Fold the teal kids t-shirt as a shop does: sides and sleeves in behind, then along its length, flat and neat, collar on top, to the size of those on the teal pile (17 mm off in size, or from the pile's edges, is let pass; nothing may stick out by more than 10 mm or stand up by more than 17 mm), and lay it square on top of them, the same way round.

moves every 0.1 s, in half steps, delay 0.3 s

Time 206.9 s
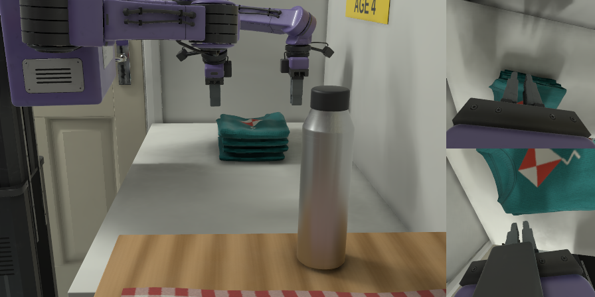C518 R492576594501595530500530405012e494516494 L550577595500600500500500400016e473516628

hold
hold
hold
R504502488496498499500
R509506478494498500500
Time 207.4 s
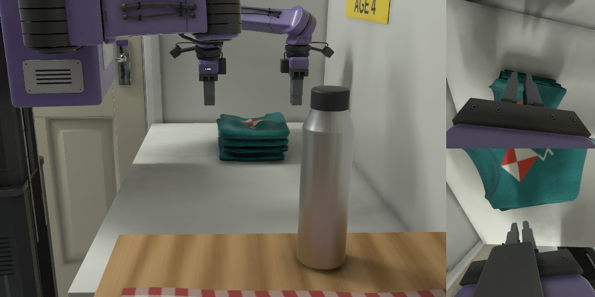C518 R489574587500597523500523403012e496512491 L550577595500600500500500400016e473516628

R516510462489500500500
R522512454487500500500e508496480
R525512446485500501500e509500478
R528514441484500502500e509502471
R527514439483500500500
R529514439483500500500
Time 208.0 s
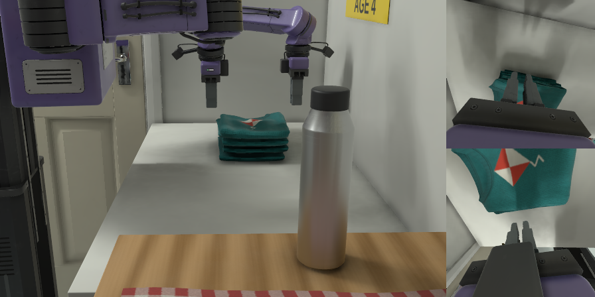C518 R491576582500598519501519402012e496511489 L550577595500600500500500400016e473516628

R528512441483500500500
R525512446484500502500
R523512451485500501500e505496483
R519510459487500500500e504504488
R513506472e503502490
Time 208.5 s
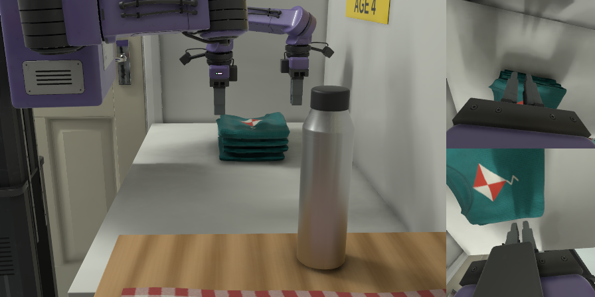C518 R497578571500600508501508400012e498510484 L550577595500600500500500400016e473516628

R505504485e501500497
Re500496500
hold
hold
hold
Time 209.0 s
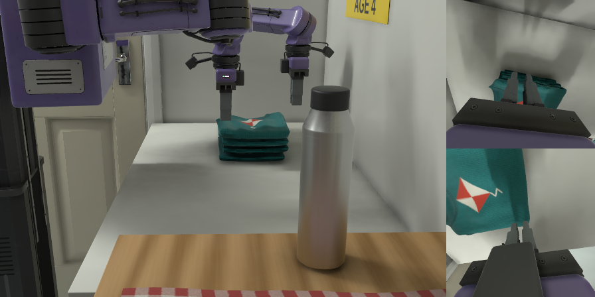C518 R500580563500600500501500400012e499510481 L550577595500600500500500400016e473516628

R500508500
R502516499
R500524500
R500526500e501518502
R500526500499500498500e499522503
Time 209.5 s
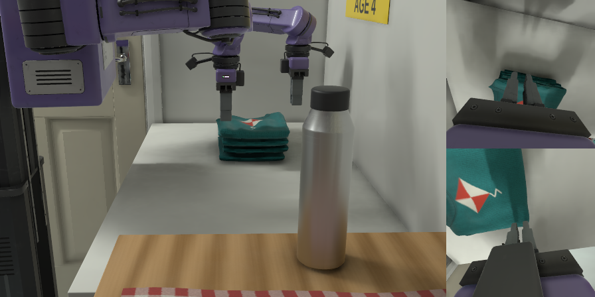C518 R500581563500600500501500400012e499510481 L550577595500600500500500400016e473516628

R499524498e499518504
R499522498
R500518500
R500516500
R500512500
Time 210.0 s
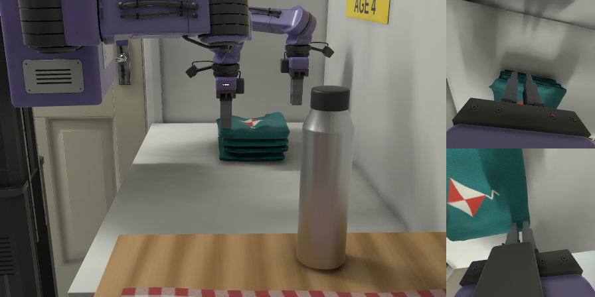C518 R500586563500600499501499400012e499513481 L550577595500600500500500400016e473516628

hold
hold
hold
hold
R500502500
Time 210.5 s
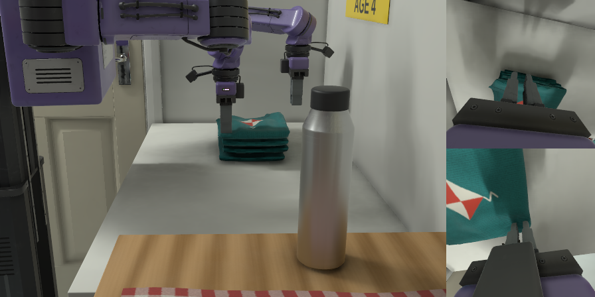C518 R500588563500600499501499400012e499514482 L550577595500600500500500400016e473516628

R500506500
R500508500
R500510500
R500510500
R500512500
R500512500
hold
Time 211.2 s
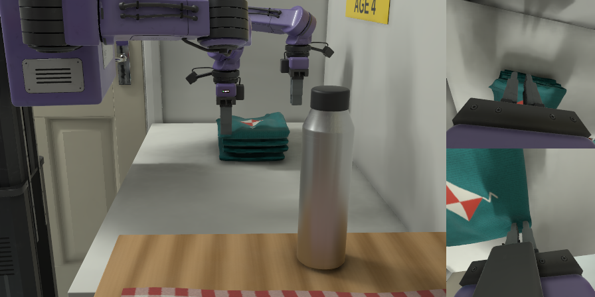C518 R500589563500600500501500400012e499515482 L550577595500600500500500400016e473516628

R500506500
R500506500
hold
R500508500
hold
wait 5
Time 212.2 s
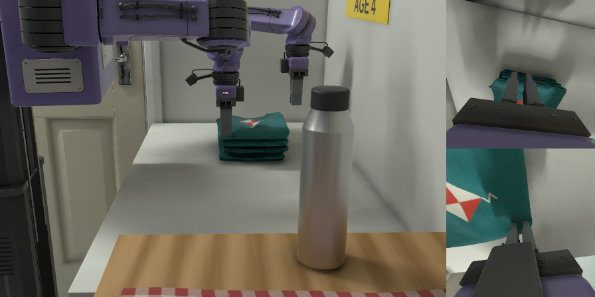C518 R500590563501600500501500400012e499515482 L550577595500600500500500400016e473516628

hold
R500508500
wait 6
R500498500
R500496500501500502500
R500488500
R499480498
R499470498
R499464503500500500503
R490462519504500501503e499488509
R482464538509500501500e496494518
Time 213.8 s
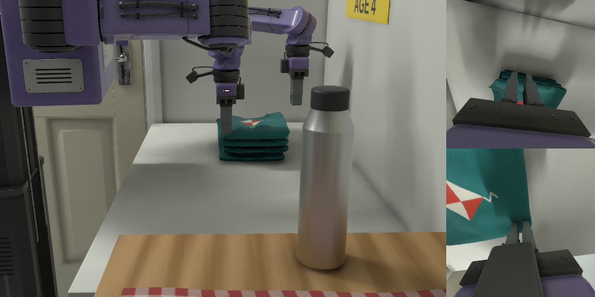C518 R500588563500600500501500400012e499514482 L550577595500600500500500400016e473516628

R475474554511500502500e492502526
R470484560513500502500e492504531
R469494562515500499500e491506533
R469496562515500499504e488508532
R469498562515500499500e488510532
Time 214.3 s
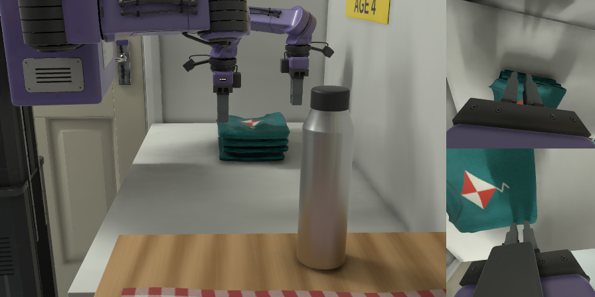C518 R498582569499600504501504400015e498511483 L550577595500600500500500400016e473515628

R471496561515500501500e487512534
R469498562515500501500e486514533
R471496561515500501503e486514533
R469498562515500499500e484514533
R470498560515500499500
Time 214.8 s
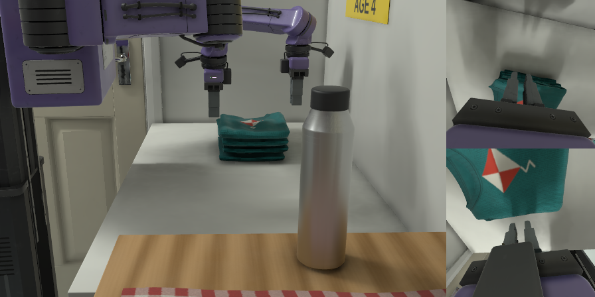C518 R492581581499599514501514401019e496513490 L550577595500600500500500400016e473516628

R479496543
R487498524
hold
hold
hold
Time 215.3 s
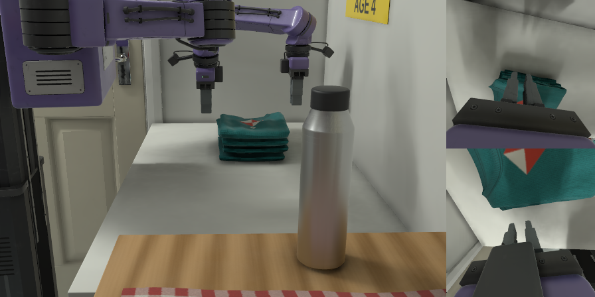C518 R487580592499598522501522402022e493515497 L550577595500600500500500400016e473516628

R501512508502500499494 L500514506
R502524518 L498530513
R504540528502500499500 L498550524
R506550534502500499500e479534529 L496562529
R506556534e475538532 L496568531
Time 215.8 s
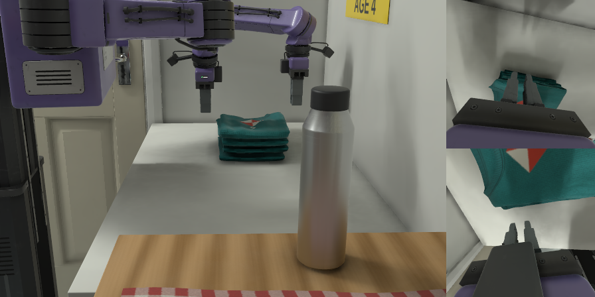C518 R486581593500597523501523403016e493515497 L550578595500600500500500400016e473516628

R504554530e475538530 L496568525
R507546519e481528524 L495558517
R506534511e487524511 L492544507
R508522504e494512502 L494526502500500500500
Re497508499 L496514499
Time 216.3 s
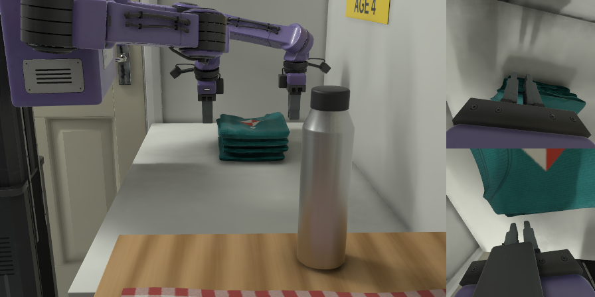C518 R487591599500597524501524403016e489521503 L549590600500600500500500400016e471520629

hold
hold
hold
hold
R504498499 L496500499
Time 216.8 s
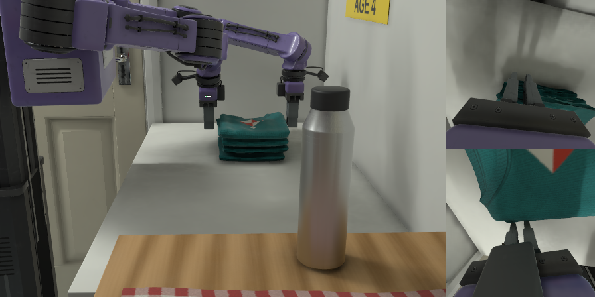C518 R488595600500597524501524403016e487524505 L548595601500600500500500400016e471523629

R508498499498500501500 L491500499
R513496500 L489498500
R513492500 L489494500
R511490500 L489492500
R511488500 L491490499
R511488500 L492490501
R508488499 L491490499
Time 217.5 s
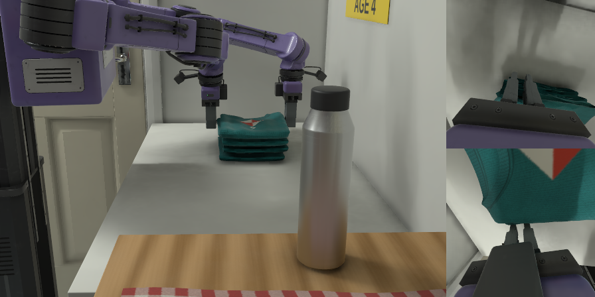C518 R490594600500597523501523403016e487524505 L547594601500600500500500400016e470523631

R508490499 L492490501
R508492499 L491492499
R510494499 L491492499
R510496499 L489494500
R510496499 L489494500
